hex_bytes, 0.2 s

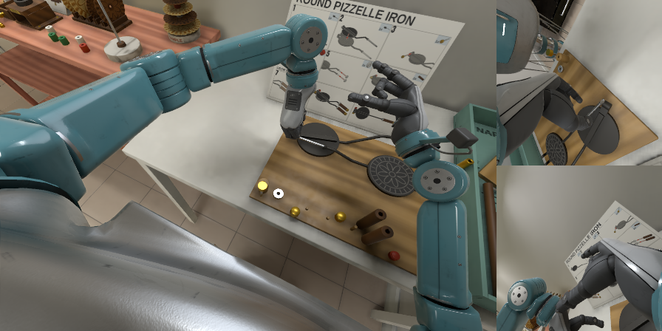R 235 267 352, -79 -14 60, 61 -4 79, 72, tips 15 -12 123, 15 105 124, 6 44 75. L 137 427 374, 42 87 26, 36 -42 83, 21, tips 15 -22 124, 15 -72 125, 6 -44 74. Base. Head 26 59. Camera 515, 0 86 51, 100 0 0

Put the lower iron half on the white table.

8008008008008008004058008008008008008008008008007F67DA80784479985BC82800800800800800800800800800800800800800800
